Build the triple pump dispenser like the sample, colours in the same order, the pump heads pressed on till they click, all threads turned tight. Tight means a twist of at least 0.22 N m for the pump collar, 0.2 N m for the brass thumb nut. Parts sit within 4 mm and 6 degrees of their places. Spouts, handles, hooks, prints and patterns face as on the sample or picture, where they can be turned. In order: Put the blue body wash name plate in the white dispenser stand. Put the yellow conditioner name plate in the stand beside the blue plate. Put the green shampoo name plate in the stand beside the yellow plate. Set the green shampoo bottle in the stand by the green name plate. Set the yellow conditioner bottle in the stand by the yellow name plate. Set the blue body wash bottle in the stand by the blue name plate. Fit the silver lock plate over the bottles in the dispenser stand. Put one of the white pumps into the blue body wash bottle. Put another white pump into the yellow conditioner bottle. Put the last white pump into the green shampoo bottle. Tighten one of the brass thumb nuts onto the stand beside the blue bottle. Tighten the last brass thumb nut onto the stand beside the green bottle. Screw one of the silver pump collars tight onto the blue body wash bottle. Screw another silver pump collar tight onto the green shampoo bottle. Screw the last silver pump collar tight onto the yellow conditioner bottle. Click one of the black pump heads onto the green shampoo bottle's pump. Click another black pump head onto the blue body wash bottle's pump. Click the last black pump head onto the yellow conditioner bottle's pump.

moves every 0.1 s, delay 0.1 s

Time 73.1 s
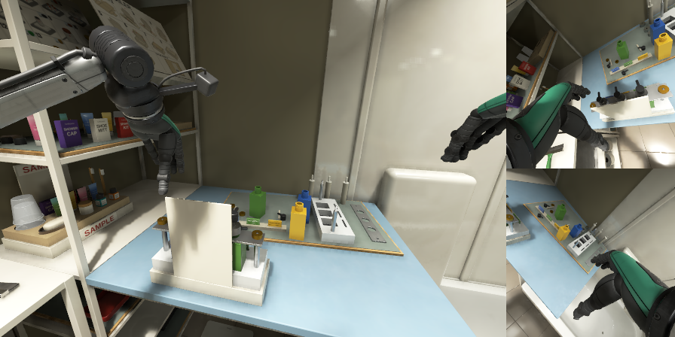C517 R596524331501600500487501599096t515488623i521606624m504606625r487607622l472604602e628533253 L462537350500600500513500401096t515512623i521394624m504394625r487393622l472396602e408529275 E493509

hold
R500497499 L500497499
R500490498e500496502 L500490499e504502503
R500483498501500500500e499489503 L500482498501500500500e507499504
R500477498e498484504 L501476498e510494503
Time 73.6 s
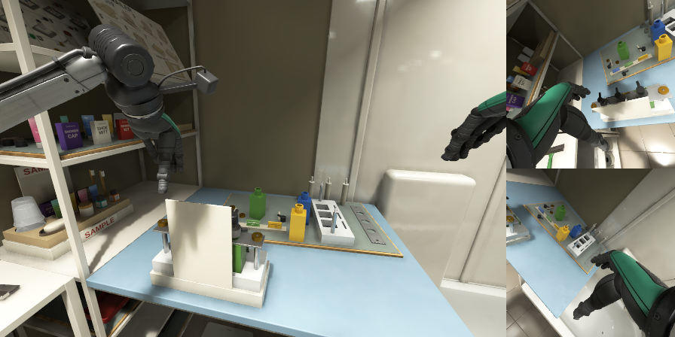C516 R596523332500600500487500599096t515488623i521606624m504606625r487607622l472604602e628535255 L461537350501600501513501401096t515512623i521394624m504394625r487393622l472396602e409531277 E493509

R501476498e497483506 L500476498e510491503
R500480500e498484504 L500480499e508489501
R500483500e499484501 L500484501e506488500
R500483500e499484501 L500483501e506488499
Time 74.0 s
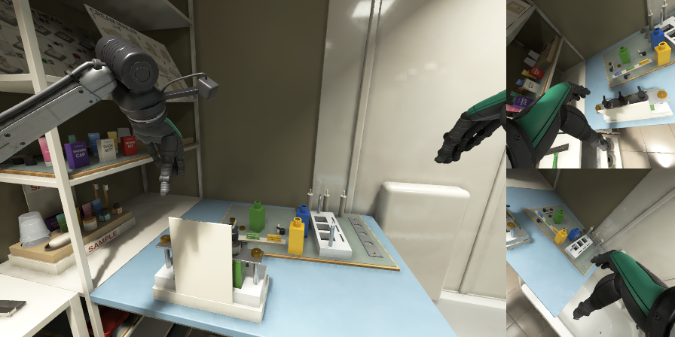C514 R596522336500600500487500599096t515488623i521606624m504606625r487607622l472604602e626536261 L461536354500600501513501401096t515512623i521394624m504394625r487393622l472396602e412537282 E493509

R500482500e499483501 L500482500e506487499
R500480501e498481501 L501480500e506485498
R500481500e498483502 L500482500e506487499
R500483500e498485502 L499484500e506488499
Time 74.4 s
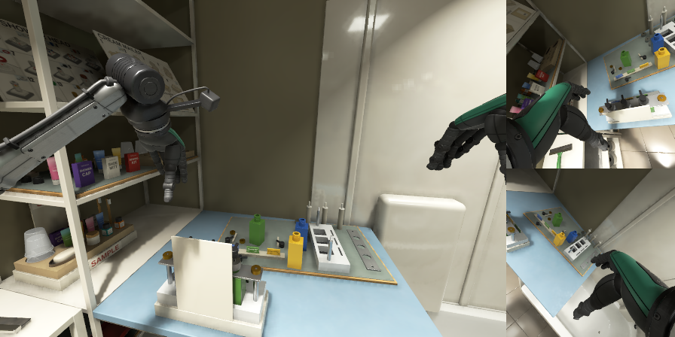C513 R595523339500600500487500599096t515488623i521606624m504606625r487607622l472604602e625538265 L460537358500600501513501401096t515512623i521394624m504394625r487393622l472396602e414540285 E493509

R500482501e498483503 L500482501e506487500
R499484501e498485503 L500484501e506488500
R500485501e498487504 L500486500e506490500
R500486501e499487502 L500486500e506491500
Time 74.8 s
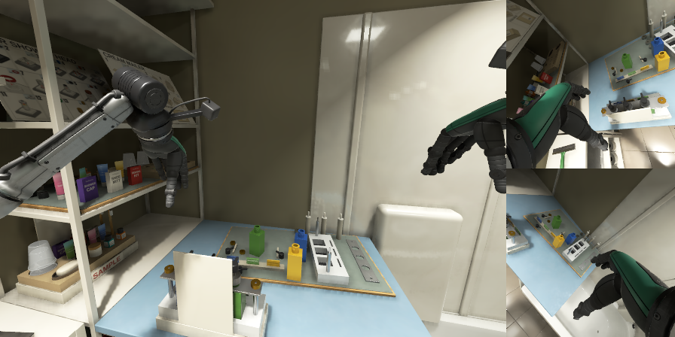C511 R595525342500600500487500599096t515488623i521606624m504606625r487607622l472604602e624540269 L460538361500600501514501401096t515512623i521394624m504394625r487393622l472396602e416543288 E493509

R500492501499500500500e499492502 L500492501e506496501
Re499499503 L500499501499500500500e506504502
Le504504502
hold
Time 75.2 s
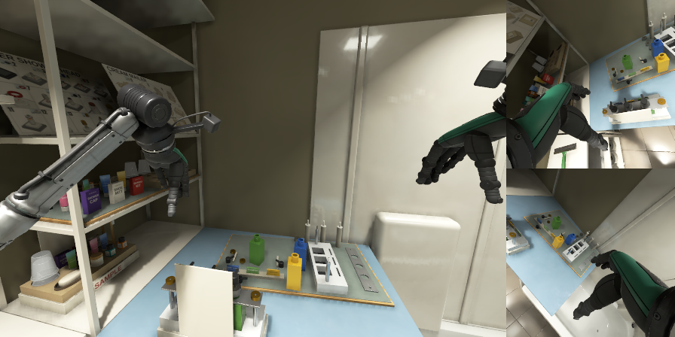C510 R594528345500600499487501599096t515488623i521606624m504606625r487607622l472604602e623543272 L460542363500600500513500401096t515512623i521394624m504394625r487393622l472396602e419548290 E493509

hold
hold
B500501499
B502502494
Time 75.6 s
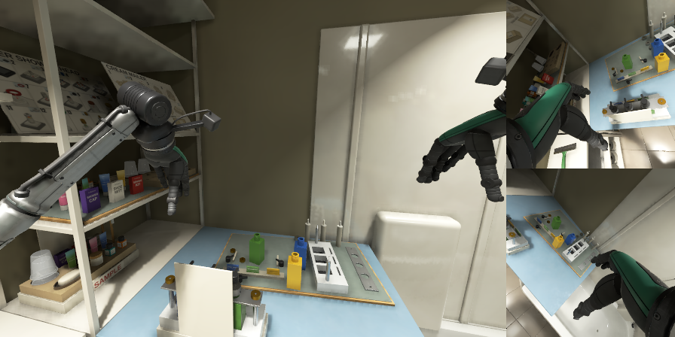C510 R595528344500600499487501599096t515488623i521606624m504606625r487607622l472604602e623543272 L460542363500600500514500401096t515512623i521394624m504394625r487393622l472396602e419547290 E493509

B504505487
R499500501 B506508480
B508511473
B510514465
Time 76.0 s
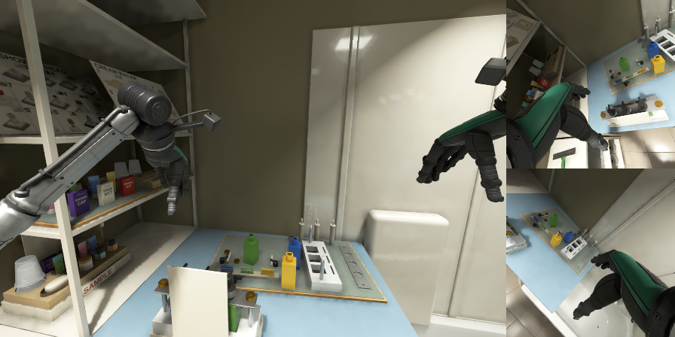C510 R594528344500600499487501599096t515488623i521606624m504606625r487607622l472604602e623543273 L460541363500600500513500401096t515512623i521394624m504394625r487393622l472396602e419547289 E493509

B512516459
B513518453
B515520447
B517523441
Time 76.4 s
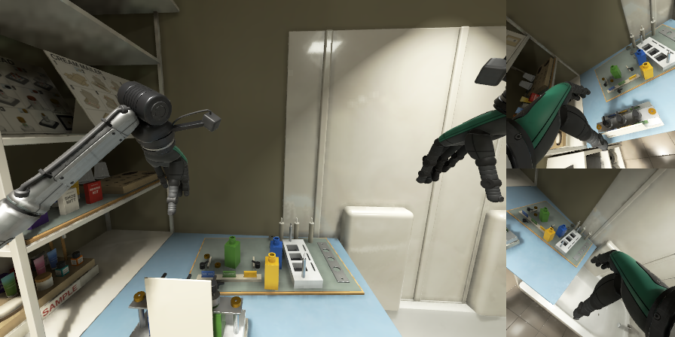C510 R594528344500600499487501599096t515488623i521606624m504606625r487607622l472604602e623543274 L460541363500600500514500401096t515512623i521394624m504394625r487393622l472396602e419547288 E493509

B520525436
B521526432
B522527428
B523529425
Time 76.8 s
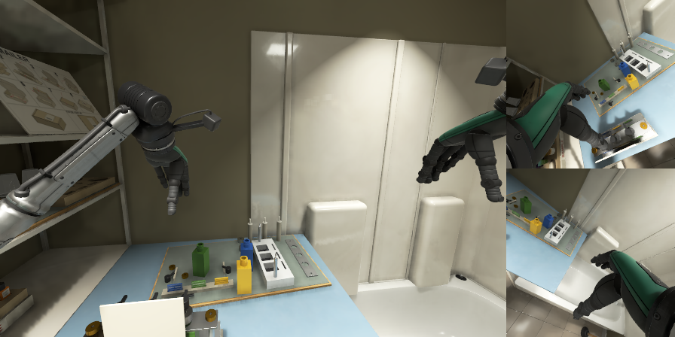C510 R594528344500600499487501599096t515488623i521606624m504606625r487607622l472604602e624543274 L460541363500600500514500401096t515512623i521394624m504394625r487393622l472396602e419547287 E493509

B524530421
B524531419
B525531418
B526532417
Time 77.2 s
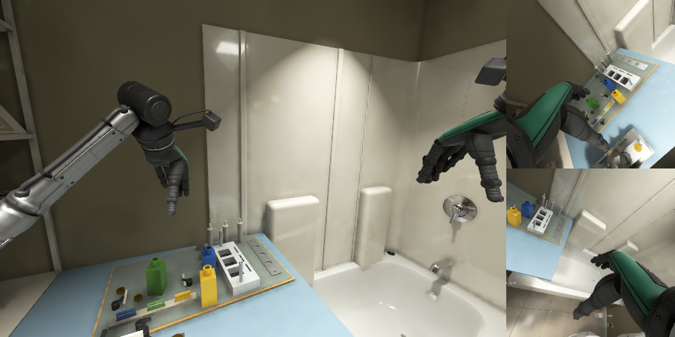C510 R594528344500600499487501599096t515488623i521606624m504606625r487607622l472604602e624543275 L460541363500600500514500401096t515512623i521394624m504394625r487393622l472396602e419547287 E493509

B526532416
B525531416
B525531418
B525531419
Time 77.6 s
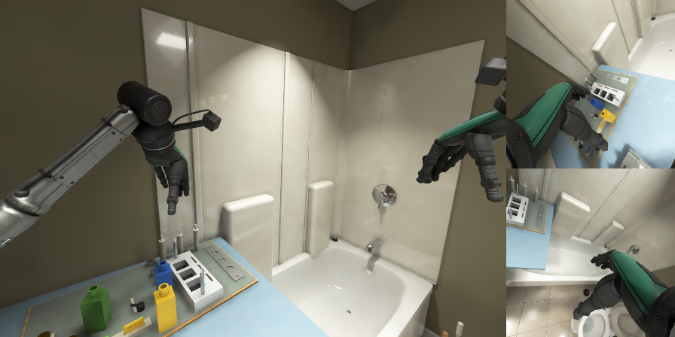C510 R594528344500600499487501599096t515488623i521606624m504606625r487607622l472604602e623543272 L460541363500600500514500401096t515512623i521394624m504394625r487393622l472396602e420547290 E493509

B524530421
B523528424
B522528428
B521527431
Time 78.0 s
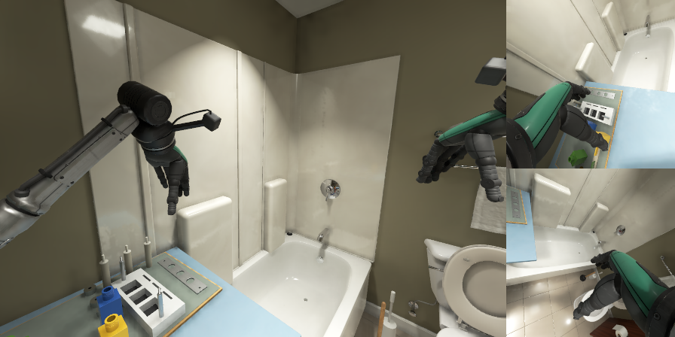C510 R594528344500600499487501599096t515488623i521606624m504606625r487607622l472604602e624543274 L460541363500600500514500401096t515512623i521394624m504394625r487393622l472396602e419547287 E493509

B519525436
B517522441
B516520446
B514518452
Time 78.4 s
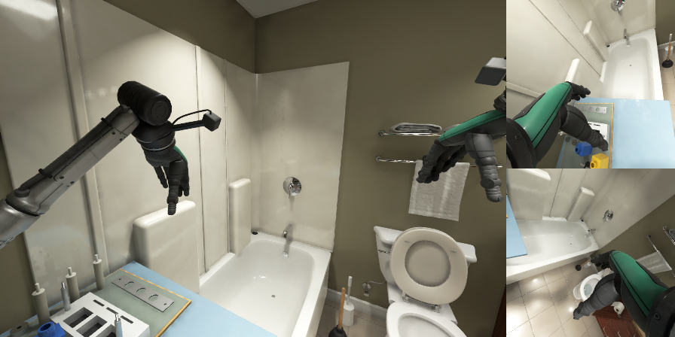C510 R594528344500600499487501599096t515488623i521606624m504606625r487607622l472604602e624543274 L460541363500600500514500401096t515512623i521394624m504394625r487393622l472396602e419547288 E493509

B512516459
B510514465
B508512472
B506509479
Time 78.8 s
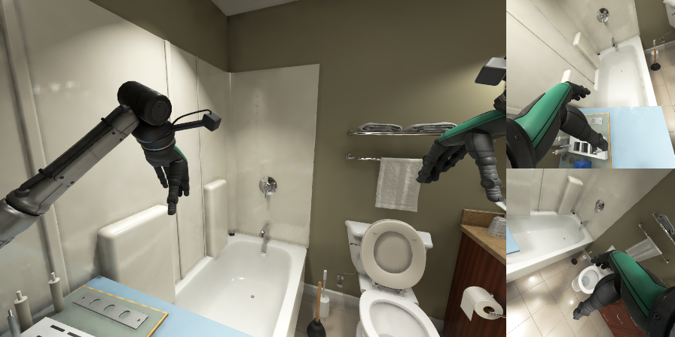C511 R594528344500600499487501599096t515488623i521606624m504606625r487607622l472604602e623543273 L460541363500600500514500401096t515512623i521394624m504394625r487393622l472396602e419547289 E493509

B504505486
B502502493
hold
hold
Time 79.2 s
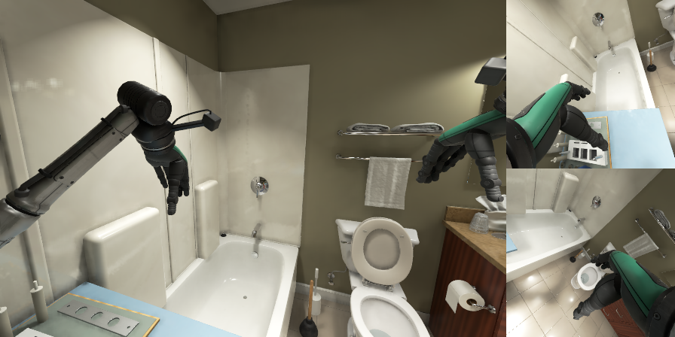C511 R594528344500600499487501599096t515488623i521606624m504606625r487607622l472604602e623543272 L460541363500600500514500401096t515512623i521394624m504394625r487393622l472396602e419547290 E493509

R500499499
hold
hold
hold
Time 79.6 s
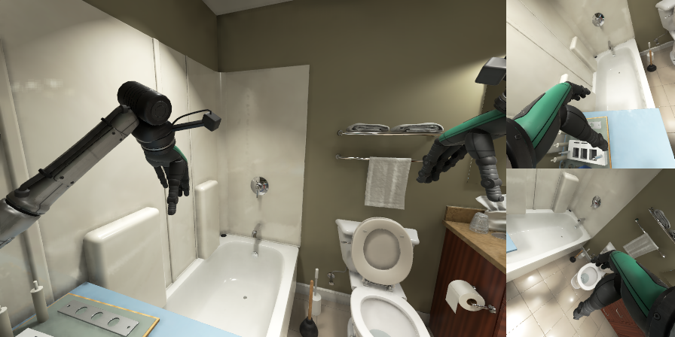C510 R594528344500600499487501599096t515488623i521606624m504606625r487607622l472604602e623543272 L460541363500600500514500401096t515512623i521394624m504394625r487393622l472396602e419547290 E493509

hold
hold
E511506
E535521
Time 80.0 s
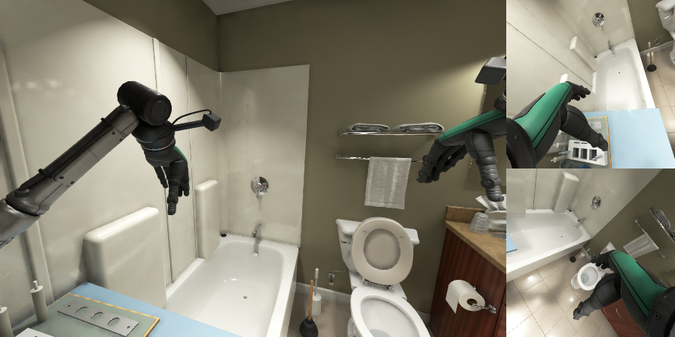C511 R595528344500600499487501599096t515488623i521606624m504606625r487607622l472604602e623543272 L460541363500600500513500401096t515512623i521394624m504394625r487393622l472396602e419547290 E493509

E568540
E601559
E625573
E637580
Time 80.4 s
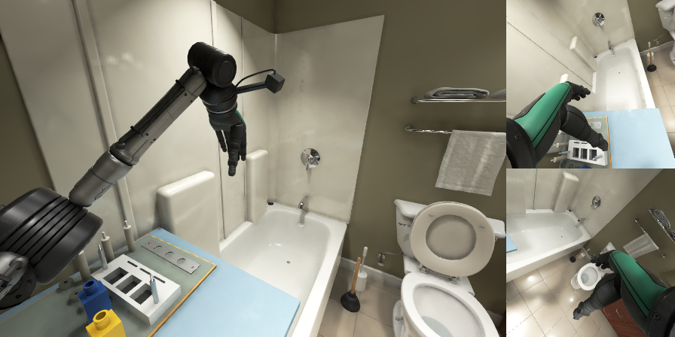C521 R625524312500600499517501599096t515488623i521606624m504606625r487607622l472604602e630539234 L501538369500600500483500401096t515512623i521394624m504394625r487393622l472396602e441544312 E510519

E634578
E617568
E587551
E551531
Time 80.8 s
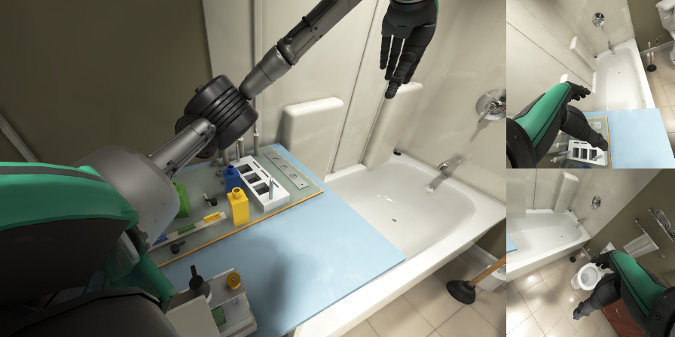C539 R650517236500600499566501575096t515488623i521606624m504606625r487607622l472604602e614533167 L576531350500600500434500425096t515512623i521394624m504394625r487393622l472396602e495537334 E542538

hold
hold
hold
hold
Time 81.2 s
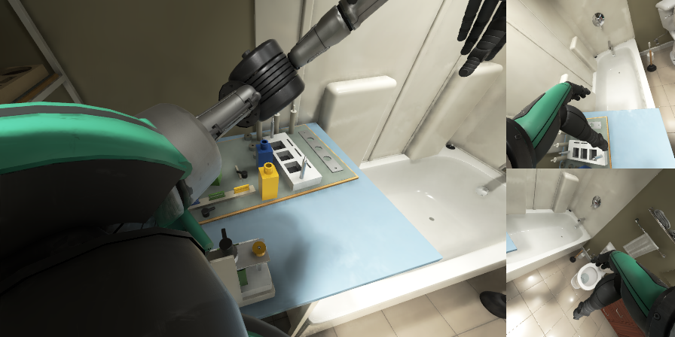C543 R650516218500600499575501566096t515488623i521606624m504606625r487607622l472604602e605531154 L591530340500600500425500434096t515512623i521394624m504394625r487393622l472396602e508535334 E550542

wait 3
Li499500500m500508500r500502501
Li497500500m500530494r500525500l501510505
Li495500500m501552474r501555484l504540505
Lm502550454r502558458l507562483
Li497500500m502528458r502536448l506550456
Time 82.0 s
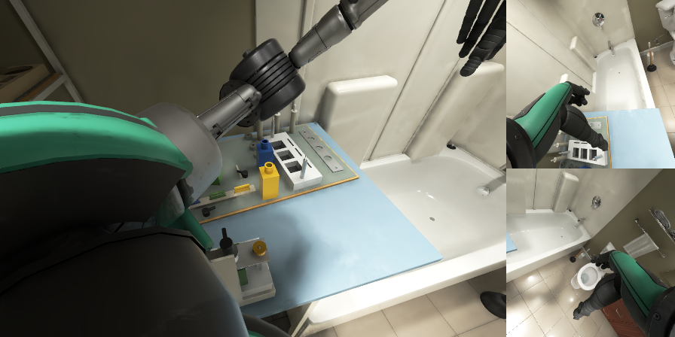C543 R650516218500600499575501566096t515488623i521606624m504606625r487607622l472604602e605531154 L591530340500600500425500434085t515512623i518395624m505429616r488424620l473412609e508535334 E550542

Lm501508477r501511464l503522457
Lm500501493r501501485l500501478
Lm500500498r500500496l500499494
L497501501t500497501i500507502l500499496
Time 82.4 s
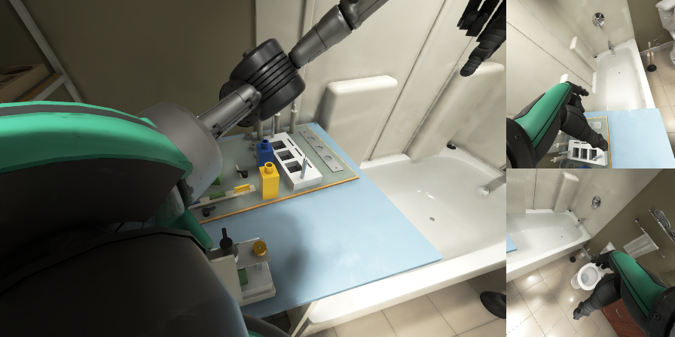C543 R650516218500600499575501566096t515488623i521606624m504606625r487607622l472604602e605531154 L591530340500600500425500434072t515512623i515395624m506456575r490460568l479462564e508535334 E550542

L488507504499501499500t500492501i500513501r500500499
L478514508498502498500t500489501i500515501
L467521513497503498500t500488501i500511500e459518520
L460526515496503498500t500488500i500504500e451520520
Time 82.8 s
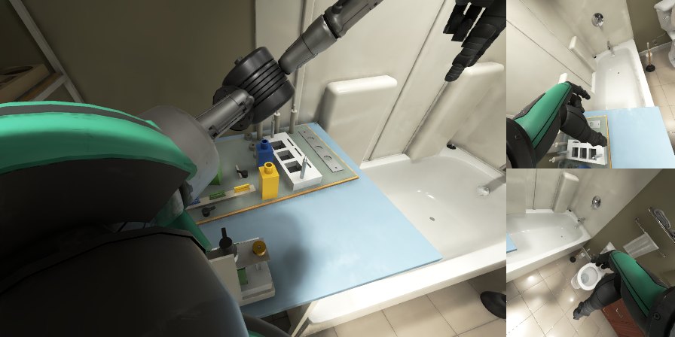C543 R650516218500600500575501566096t515488623i521606624m504606625r487607622l472604602e605531154 L586533342502600499424501435057t515504624i515408625m506456574r490460566l478461560e503540338 E550542

L456528516496503497500t500499500e447524516
L456528515496503497500t500489500i501513499m500500499r500500499l501500498
L457528515496504497500t500498500i500502500m500501500r500499500l501500500
L457528516496504498500t500497500i500499500
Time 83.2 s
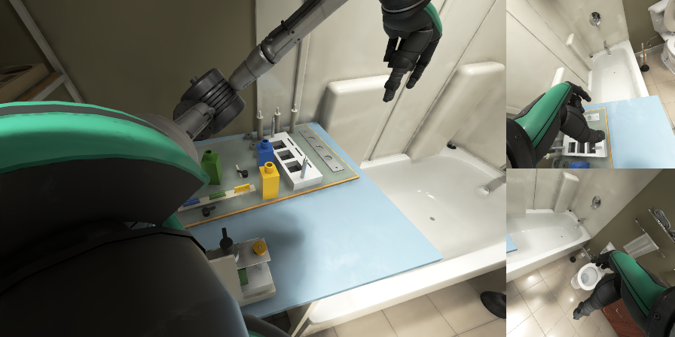C543 R650516218500600499575501566096t515488623i521606624m504606625r487607622l472604602e605531154 L570543347506600495421501438047t515496625i515413626m506456574r490460566l478461560e480549344 E550542

L456528516495504498500m500500501r500500501
L456528516495503498500t500499500
L456529515496503498500
L457528514496503497500
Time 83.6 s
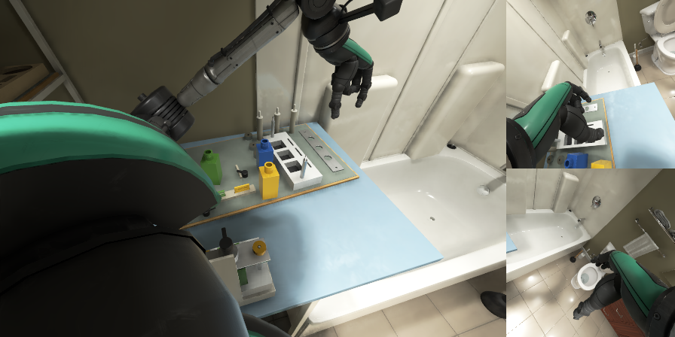C543 R650516218500600499575501566096t515488623i521606624m504606625r487607622l472604602e605531154 L549557354509599487418501443041t515492625i515415625m506457575r490460566l479461560e453555342 E550542

L461525511496503498500e435452476
L466522507497503499500e447428472
L467521506497503499500e462427469
L462524507496503498500e473444468
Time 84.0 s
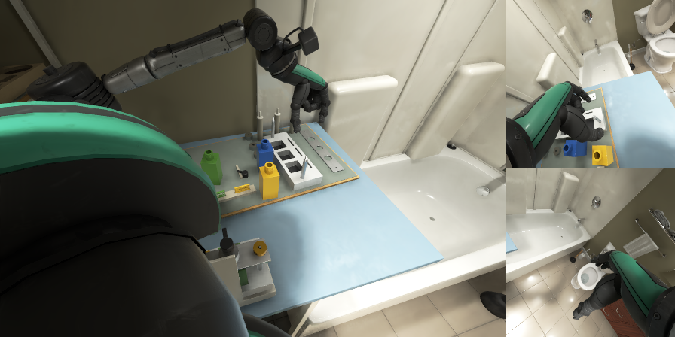C543 R650516218500600499575501566096t515488623i521606624m504606625r487607622l472604602e606531154 L533568358512598482415501448040t515491625i515415625m506456575r490460566l479461560e426536332 E550542

L456527507496503497500e476465468
L453529506496502497500
L453530503495503497500
L454529500495504498500
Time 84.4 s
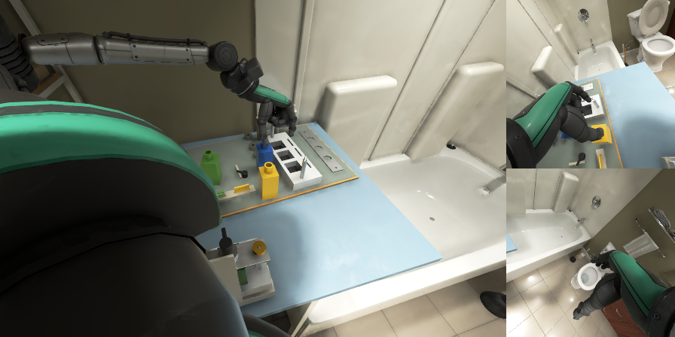C543 R650516218500600499575501566096t515488623i521606624m504606625r487607622l472604602e605531154 L514580361514596477413501451040t515491625i515415625m506456575r490460566l479461560e415519319 E550542

L455529497496504498500
L455529495496504498500
L455529494496504499500
L455530494495504499500
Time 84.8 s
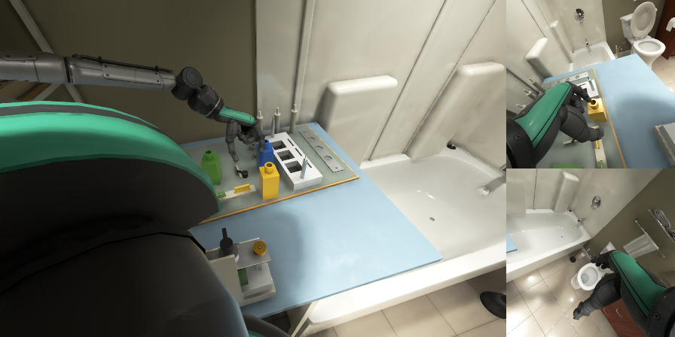C543 R650516218500600499575501566096t515488623i521606624m504606625r487607622l472604602e605531154 L494592360517594470411502455040t515491625i515415625m506456575r490460566l479461560e409519310 E550542

L454530494495504498500
L454529494496504498500e490516489
L455528494496504499500e490522490
L455529494496504499500e493522494
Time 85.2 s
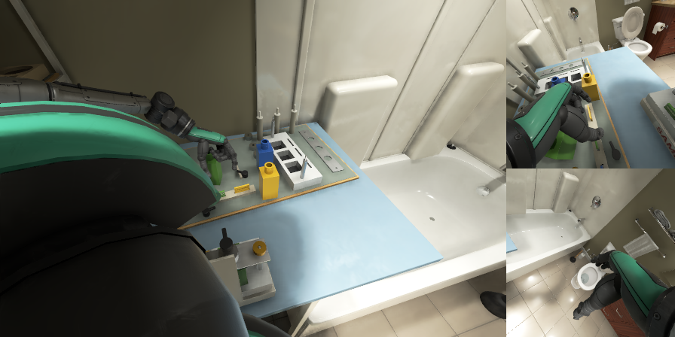C543 R650516218500600499575501566096t515488623i521606624m504606625r487607622l472604602e605531154 L474605356518591463408502460040t515491625i515415625m506456575r490460566l479461560e404524305 E550542

L456530494496504499500e495519495
L460529494496503499500e496520496
L467528496496503500500e498522499
L479525498
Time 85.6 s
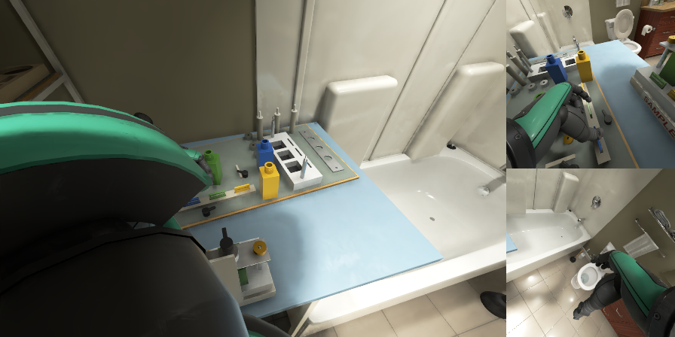C543 R650516218500600499575501566096t515488623i521606624m504606625r487607622l472604602e605531154 L456618353518588456406502465040t515491625i515415625m506456575r490460566l479461560e402533302 E550542

L491519498499501500500
L497509499
hold
hold
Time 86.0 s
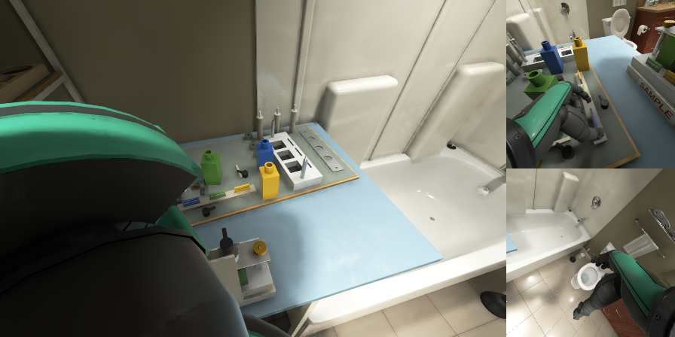C543 R650516218500600499575501566096t515488623i521606624m504606625r487607622l472604602e605531154 L450626352518587454406502466040t515491625i515415625m506456575r490460566l479461560e402538303 E550542

hold
L499506500500500501500
L497512500
L498513500500500501500
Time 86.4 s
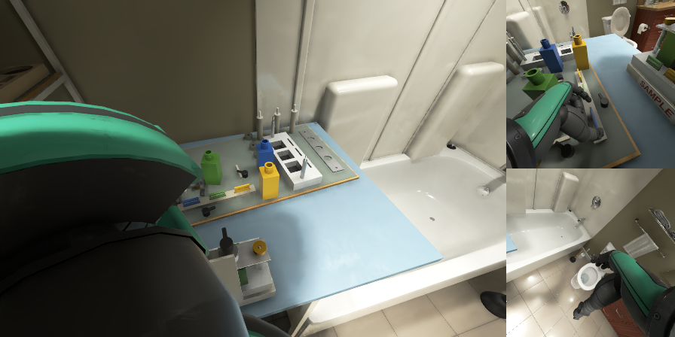C543 R650516218500600499575501566096t515488623i521606624m504606625r487607622l472604602e605531154 L449628352517587454406501466040t515491625i515415625m506456575r490460566l479461560e402538304 E550542

L499510500
L500506500
hold
hold
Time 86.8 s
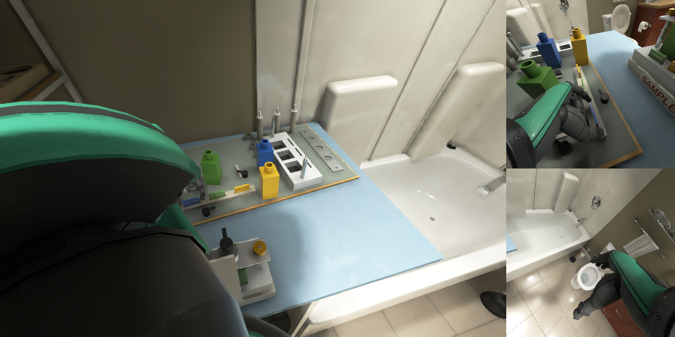C543 R650516218500600499575501566096t515488623i521606624m504606625r487607622l472604602e605531154 L449632352517587454406500466040t515491625i515415625m506456575r490460566l479461560e403540306 E550542

L500499500i500503500
Lt500497500i500505500
hold
Lt500497500i500505500
Lt500497500i500505500
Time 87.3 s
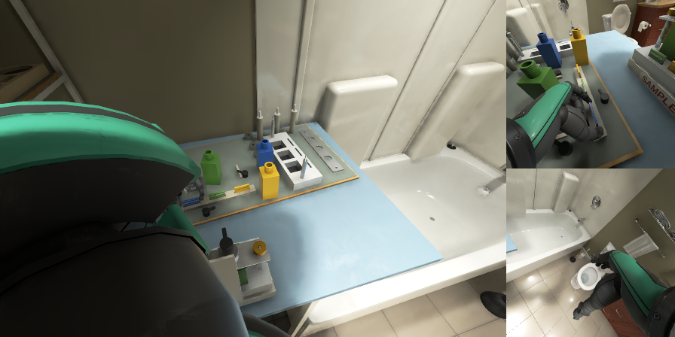C543 R650516218500600499575501566096t515488623i521606624m504606625r487607622l472604602e605531154 L449632352516587454406500466036t515489625i515419625m506456575r490460566l479461560e403540306 E550542

Lt500497500i500505500
Lt500501500i499500500
Lt500491499i500510499m500500498r500500498l500500499
Lt501479497i502520496m500500497r500500497l500500497
Lt502471494i504528492m500500497r500500497
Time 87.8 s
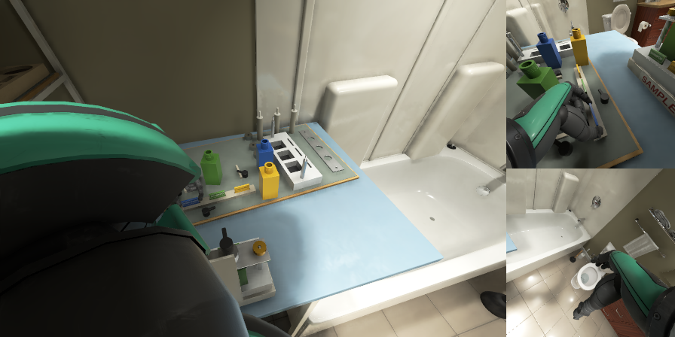C543 R650516218500600499575501566096t515488623i521606624m504606625r487607622l472604602e605531154 L449632352516587454406500466032t515487625i515423626m506456574r490460566l479461560e403540306 E550542

Lm500500497r500500497l501500497
Lt502470493i503529492m500500497r500500497
Lm500500497r500500497l501500498
Lm500500497r500500497l500500498
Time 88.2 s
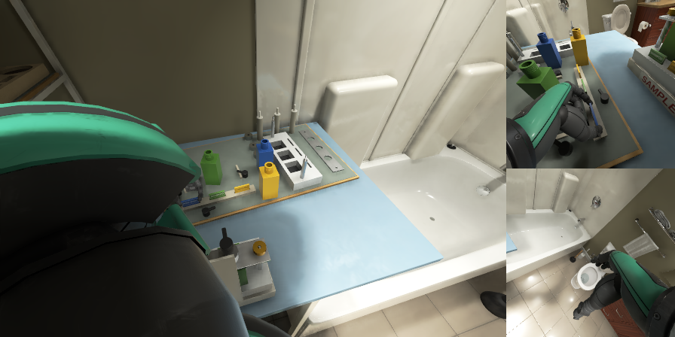C543 R650516218500600499575501566096t515488623i521606624m504606625r487607622l472604602e605531154 L449632352516587454406500466030t515486625i516425625m506456571r490460562l479461556e403540306 E550542

hold
L500498500i505530491m500500497r500499497l500500498
L500490500
L501480500i504530491m500500497l500499498
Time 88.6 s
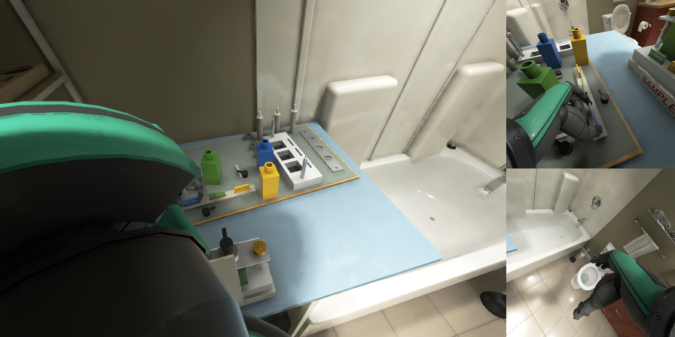C543 R650516218500600499575501566096t515488623i521606624m504606625r487607622l472604602e605531154 L449631352516587454406500466030t515485625i515425625m506456567r490460559l479461554e403540306 E550542

L504468502500498500500
L506459505500496500500m500499498r499499499l500499499
L513454510501493500500
L520454516502490500500
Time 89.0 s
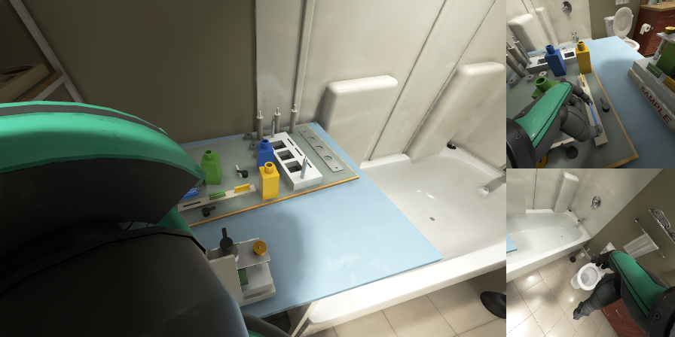C543 R650516218500600499575501566096t515488623i521606624m504606625r487607622l472604602e605531154 L450618353518587455407500464030t515485625i516425625m506456564r490459557l479460552e401535300 E550542

L528461523503486500500r500498499l500499499
L533469528504483500500
L536479530504482500500
L537486530505481500500
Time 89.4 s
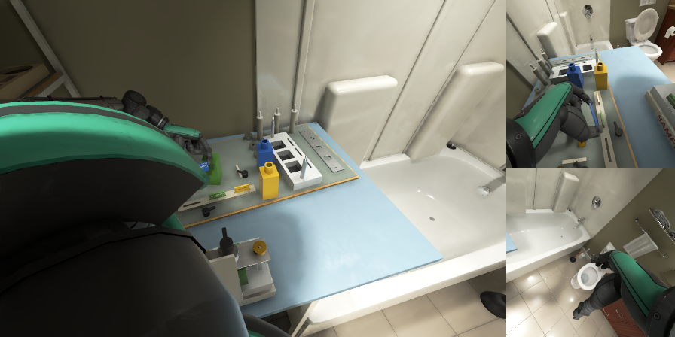C543 R650516218500600499575501566096t515488623i521606624m504606625r487607622l472604602e605531155 L462601363525590463416502446030t515485625i516425625m506455563r490457556l478458551e400530298 E550542

L537491530505481501500
L537494531505481502500
L537496531505481502500
L537497530505481502500
